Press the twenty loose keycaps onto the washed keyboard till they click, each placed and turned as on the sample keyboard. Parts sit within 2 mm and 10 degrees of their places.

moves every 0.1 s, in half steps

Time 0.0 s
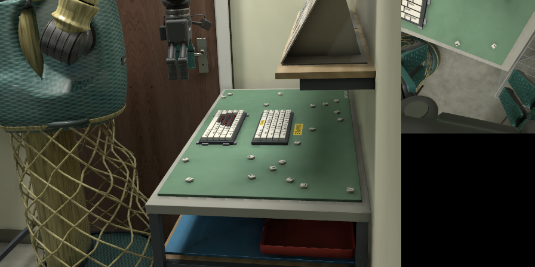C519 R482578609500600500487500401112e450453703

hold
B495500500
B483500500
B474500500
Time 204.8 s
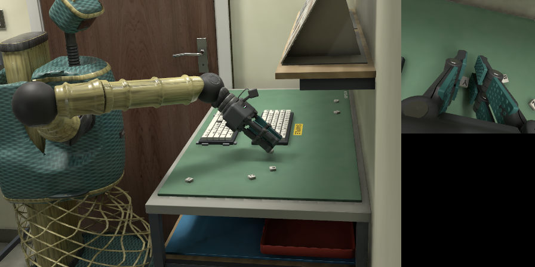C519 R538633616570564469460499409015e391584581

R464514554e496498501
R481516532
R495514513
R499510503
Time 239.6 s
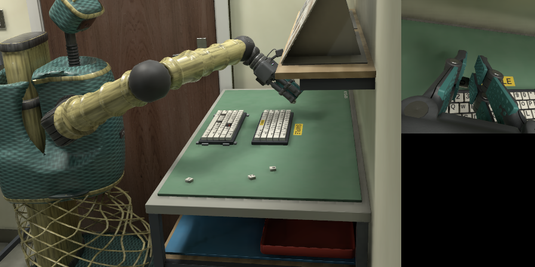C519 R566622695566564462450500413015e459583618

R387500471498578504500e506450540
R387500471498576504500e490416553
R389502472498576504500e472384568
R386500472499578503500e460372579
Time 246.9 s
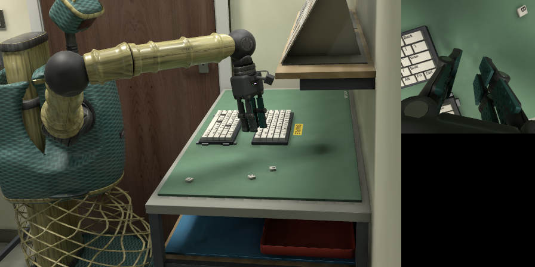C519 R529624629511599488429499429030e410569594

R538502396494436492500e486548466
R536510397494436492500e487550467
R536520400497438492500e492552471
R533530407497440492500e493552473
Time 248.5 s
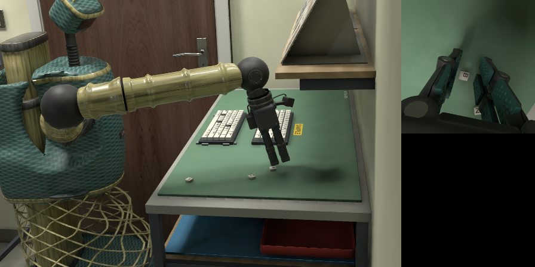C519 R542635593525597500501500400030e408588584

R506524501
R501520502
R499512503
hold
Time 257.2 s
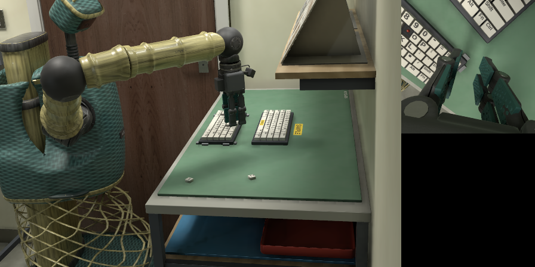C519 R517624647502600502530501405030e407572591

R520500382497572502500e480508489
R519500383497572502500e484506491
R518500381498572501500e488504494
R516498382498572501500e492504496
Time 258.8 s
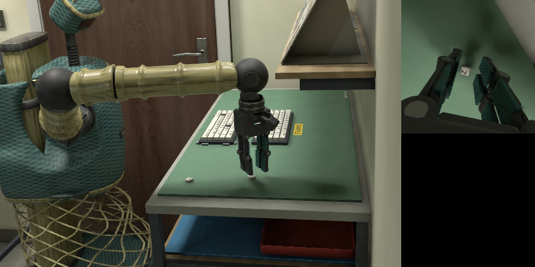C519 R525634577499600500407499464030e405578588

R499506503
R499516503
R500524500
R500526500
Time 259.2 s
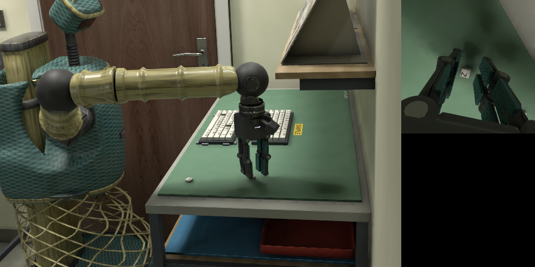C519 R525637577499600500407499464030e405579587

R498520501
R498512501
hold
hold
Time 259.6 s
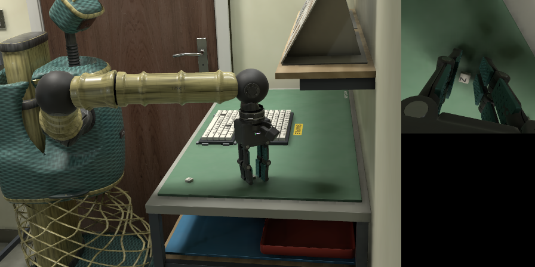C519 R524640577499600500407499464030e405580587

R501498502500500500481
hold
hold
hold
hold
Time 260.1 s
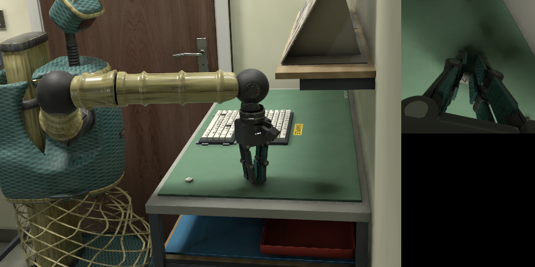C519 R525640577499600500407499464016e405580587

R499498503500500500494
hold
hold
hold
R499484503
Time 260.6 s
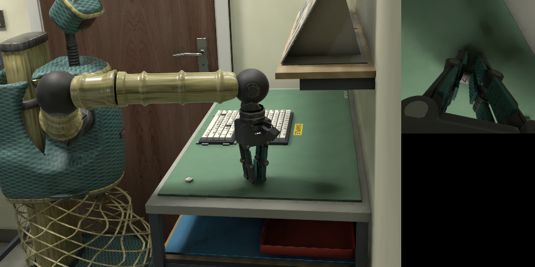C519 R525640577499600500407499464016e405580587

R498466508e497494502
R494452533500504500500
R492448562500510500500
R488448591500512500500e489466515
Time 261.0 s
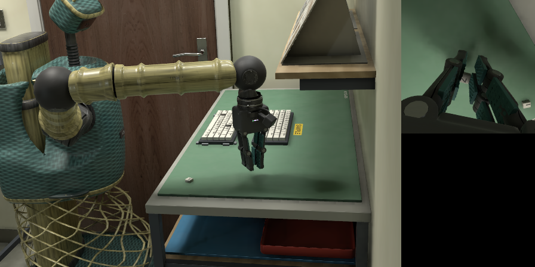C519 R524633582499600500406499466016e404576588

R485454612500514500500e489466515
R482468619500514500500e491468516
R482484619501516502500e497470517
R484496621501516502500e501472519
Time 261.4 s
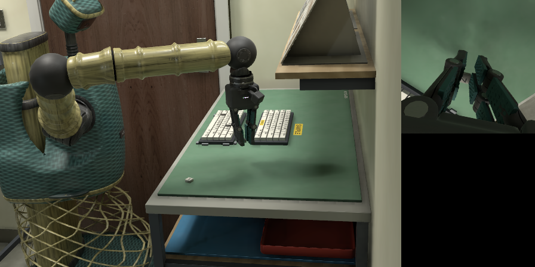C519 R520625608499600499403499477016e402569592

R485498619503516501500e505470521
R484498621503516501500e507468524
R484498621502514499500e512464528
R484502621500514500500e514462531
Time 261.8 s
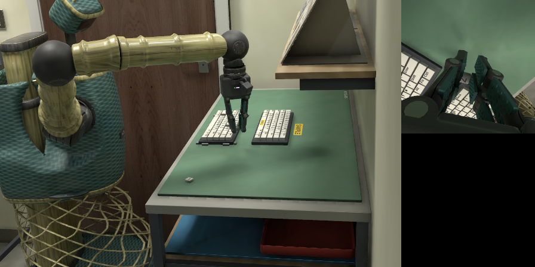C519 R518624631499600499401499488016e403561597

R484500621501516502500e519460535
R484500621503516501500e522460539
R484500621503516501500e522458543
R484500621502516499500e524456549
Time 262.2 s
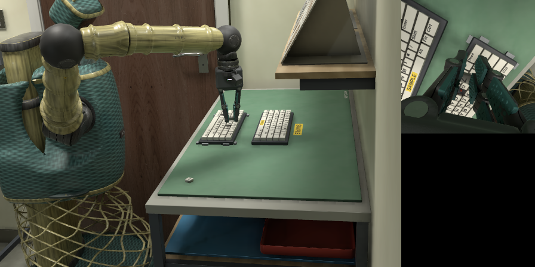C519 R514624659499600499400499501016e408552606

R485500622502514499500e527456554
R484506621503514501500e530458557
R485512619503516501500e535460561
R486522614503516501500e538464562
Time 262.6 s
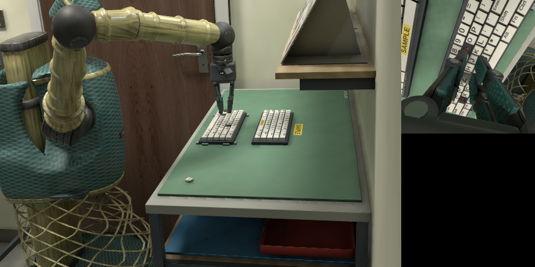C519 R511625685499600499401499512016e414542619

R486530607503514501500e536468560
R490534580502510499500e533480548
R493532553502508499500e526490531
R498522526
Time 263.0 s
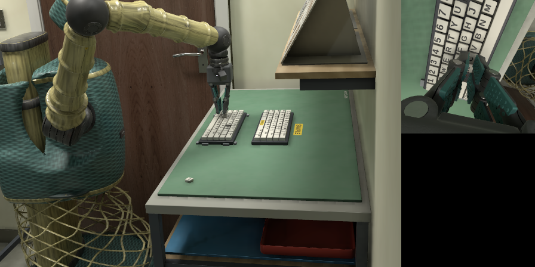C519 R508632703499600499402500521010e421537630

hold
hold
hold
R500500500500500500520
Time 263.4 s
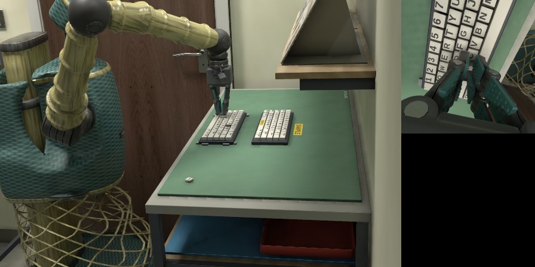C519 R508633703499600499402500521010e422537630

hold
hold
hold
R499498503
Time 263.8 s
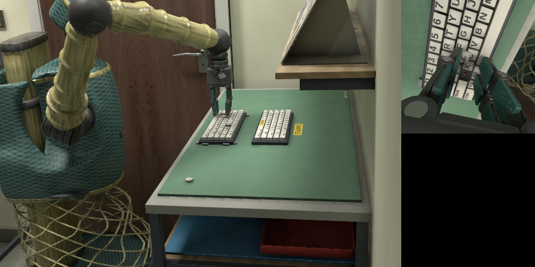C519 R508633703499600499402500521030e422537630

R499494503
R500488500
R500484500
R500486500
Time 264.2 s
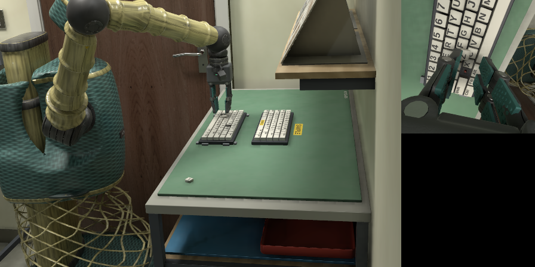C519 R508631704500600499402500521030e421536630

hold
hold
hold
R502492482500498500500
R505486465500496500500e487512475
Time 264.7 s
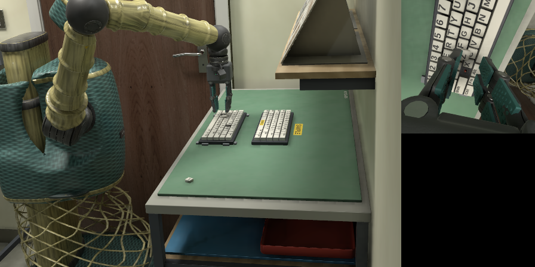C519 R508630702499600499402500521030e420536629

R504486461500496500500e488516472
R506492467500496500500
R504494481
hold
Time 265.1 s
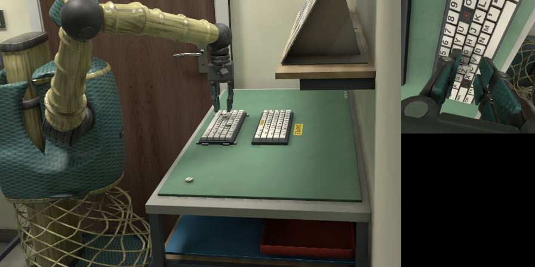C519 R509628695499600500402500518030e417539624

R500500500498500501500
hold
R498502501
R498508501
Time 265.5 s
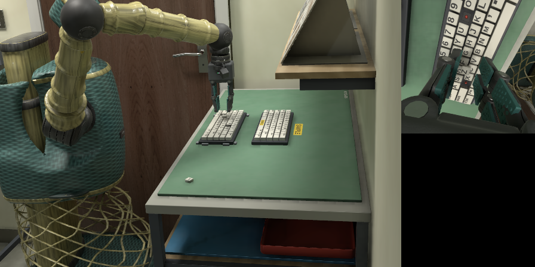C519 R509628695499600499402499518030e418539625

R501516502
R501526502
R498528501e511508495
R498520501
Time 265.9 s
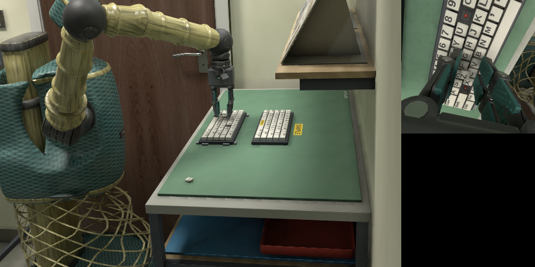C519 R509632695499600499402499518030e419540625

R500512500
R500506500500498500500
hold
hold
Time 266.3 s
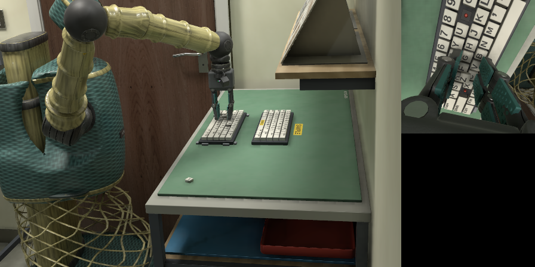C519 R509634695499600499401499517030e420540624

R499500503500500500481
hold
hold
hold
R500498500
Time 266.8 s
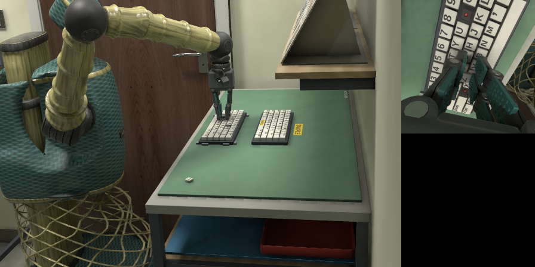C519 R509634695499600499401499517016e420540624

R500498500500500500494
hold
hold
R500488500
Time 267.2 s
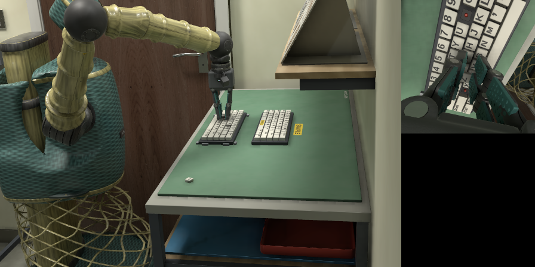C519 R509634695499600499401499517016e420540624

R499476503
R499478516500502500500
R496488529500504500500e505490518
R497504541500506500500e513490523
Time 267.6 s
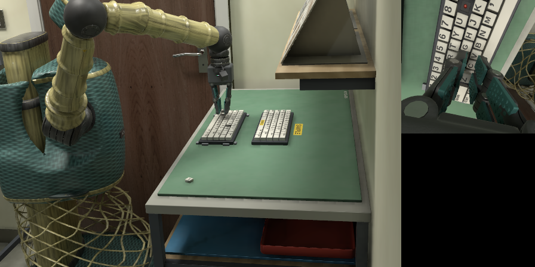C519 R509630698499600499402499519016e419538627

R493514543500506500500e518490526
R496520529
R498522511
R500516500
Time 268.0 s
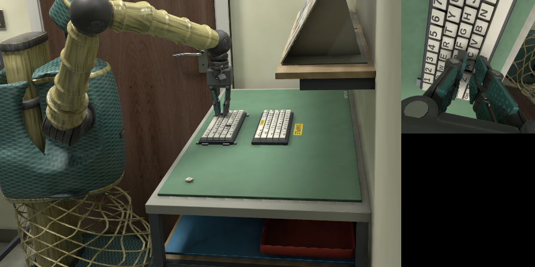C519 R508635704499600499402499521016e423537631

R500508500
hold
hold
R500500500
hold
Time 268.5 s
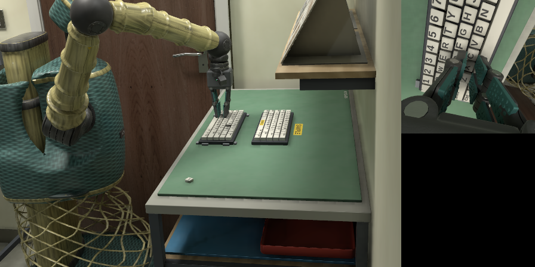C519 R508635704499600499402499521016e423537631

R500500500500500500510
hold
hold
hold
hold
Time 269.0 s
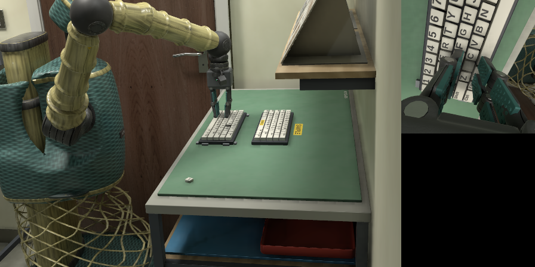C519 R508635704499600499402499521026e423537631

R501496502
R500492500
R499490496491500501500
R497492492487500502500
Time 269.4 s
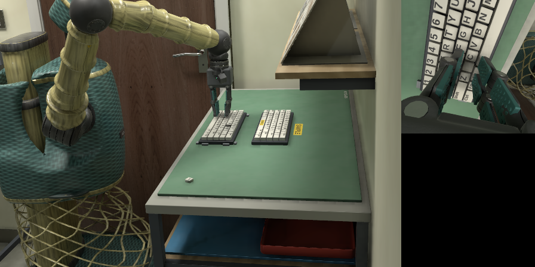C519 R508634703499600497402499521026e423536632

R498496497489500502500
hold
hold
hold
